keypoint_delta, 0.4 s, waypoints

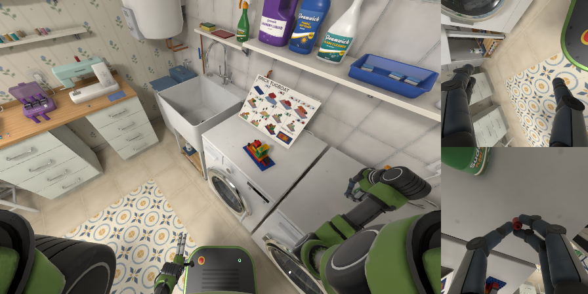R 560 644 255, 1 100 -5, -27 -4 -96, 1, tips 0 -9 145, 12 15 147, -12 4 145. L -221 1083 96, 0 69 72, 0 72 -69, 126, tips 0 75 145, 12 -74 147, -12 -74 147. Base. Head 0 52. Camera 1595, 0 78 62, 100 0 0

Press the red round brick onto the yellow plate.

R392477594495500491508499499t500509496i500485493m500500501 L500500500500500500500500500 B500500500
